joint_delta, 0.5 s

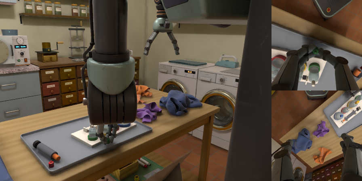R joints 61 -22 47 -11 -110 -74, 642 -28 341, 0 0 -100, 0 100 0, 126, tips 0 -75 146, 12 74 147, -12 74 147. L joints 0 -1 92 -1 -91 -39, 419 236 37, 0 0 -100, -78 63 0, 5, tips 0 12 145, 12 -11 146, -12 -10 146. Torso joints 886. Base. Camera -309 260 429, 95 -17 -27, -17 -99 2

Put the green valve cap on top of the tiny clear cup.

R501500498500501500500t500500500i500500500m500500500 L540546574548385687495t500494497i500505498m500505498 B500500500
